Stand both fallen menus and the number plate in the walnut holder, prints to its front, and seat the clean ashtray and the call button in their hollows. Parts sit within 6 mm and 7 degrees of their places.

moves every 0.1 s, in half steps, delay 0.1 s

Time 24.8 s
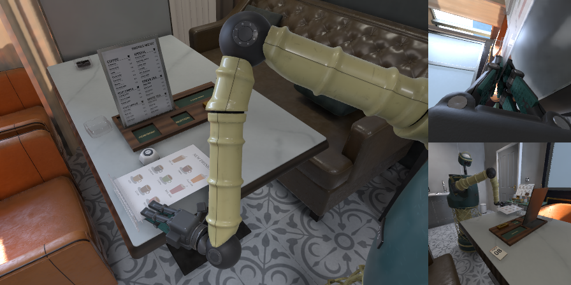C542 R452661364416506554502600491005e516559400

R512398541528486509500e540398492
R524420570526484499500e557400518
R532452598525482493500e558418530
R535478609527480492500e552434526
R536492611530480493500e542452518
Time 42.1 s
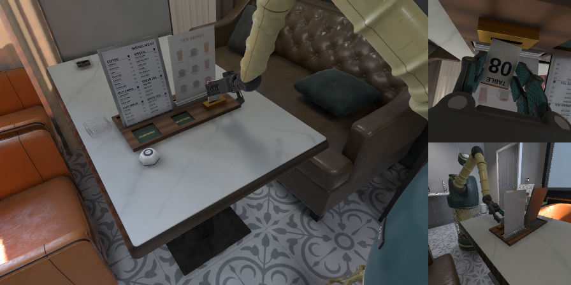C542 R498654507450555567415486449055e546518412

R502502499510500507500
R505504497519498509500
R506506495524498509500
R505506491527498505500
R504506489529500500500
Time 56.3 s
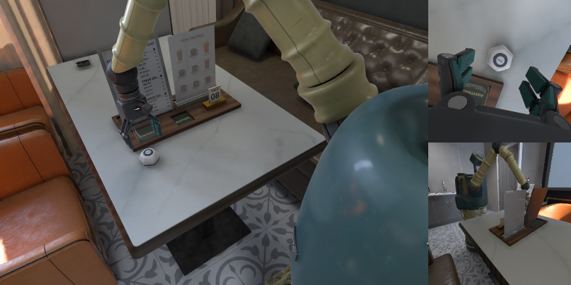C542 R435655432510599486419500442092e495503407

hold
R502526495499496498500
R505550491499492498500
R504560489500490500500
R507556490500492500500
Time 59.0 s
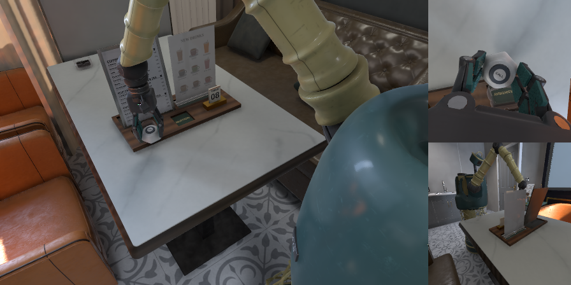C542 R442651438505600492400505503059e493499393

R532502554512588501500
R530502550511590504500
R528504551509590505500
R529502553507588506500
R531502552505588506500
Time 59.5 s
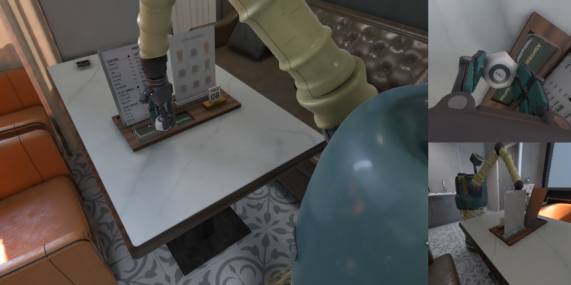C542 R451652454498600499437500578059e488502386

R532504554504588509500
R534504559503588512500
R538506566503588512500
R536516573501588513500
R531530576500584513500
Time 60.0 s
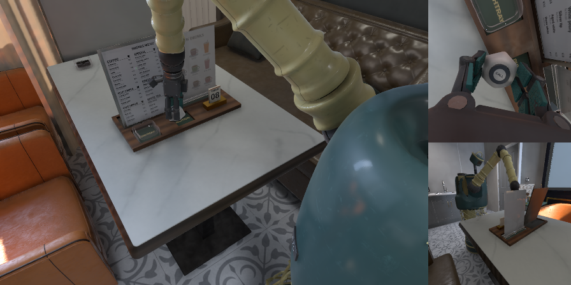C542 R459653468491599505509496599059e483507388

R514546562498566510500
R496552539501542506500
R492534515502520504500
hold
R501498497
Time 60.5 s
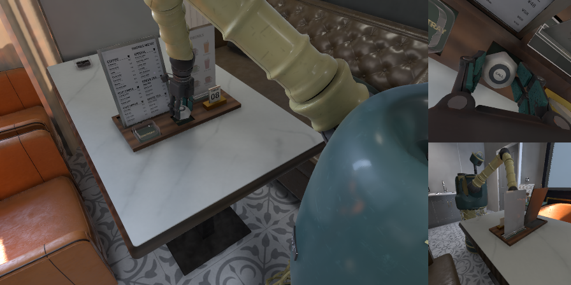C542 R462664484487599511565500576059e477517398

R499500498500500500500
hold
hold
R500506500
R500516500498498501500
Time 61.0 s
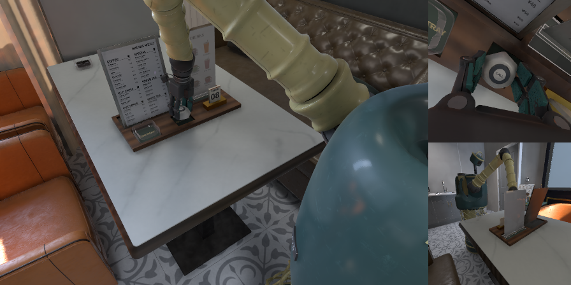C542 R462664484487599511565500576059e477517399

R501524502
R500522500
R499514498
R499508498
hold
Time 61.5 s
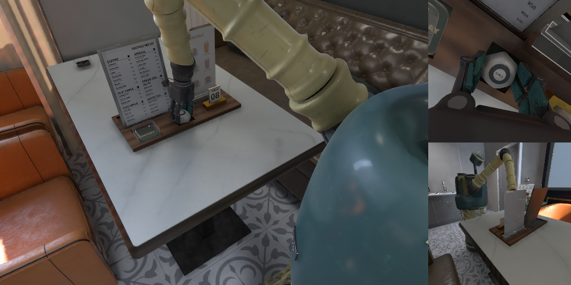C542 R462669484486599510565501576059e477519403

hold
R502500499500500500523
hold
R500500500
hold
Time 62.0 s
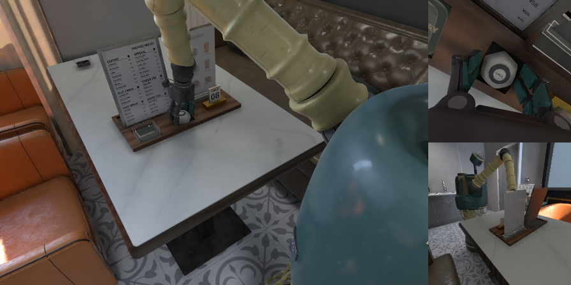C542 R462670484486599510565501576082e477519404

R501494497
R505466496
R511432490500500500530
R523404474e525448431
R534394455e535438413
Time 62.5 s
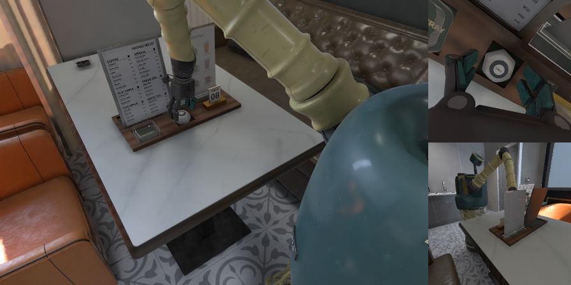C542 R464663484486599510565501576083e479515399

R548406432e542436405
R556426417e546440406
R551446421e543454416
R541462437e533468434
R523482465e516486464
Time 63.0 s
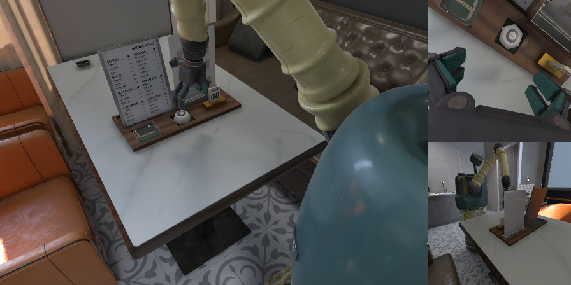C542 R476640466486598511565501576112e491498375

R508496489e501498488
R500502500e495504498
Re496502500
hold
hold
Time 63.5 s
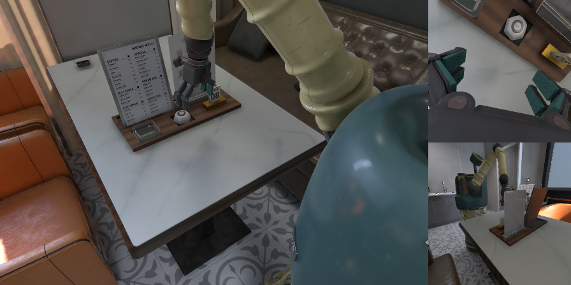C542 R479637462486599510565501576112e493496370

hold
hold
hold
hold
hold
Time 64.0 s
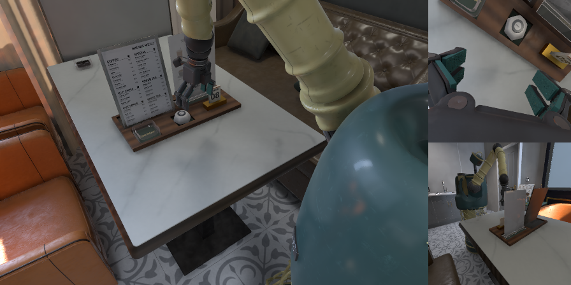C542 R479637462486599510565501576112e493496370

hold
hold
hold
hold
hold
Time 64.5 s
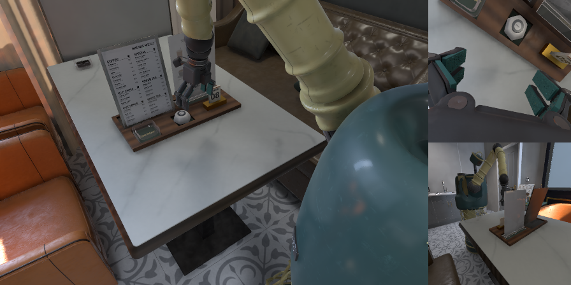C542 R479637462486599510565501576112e493496370

done
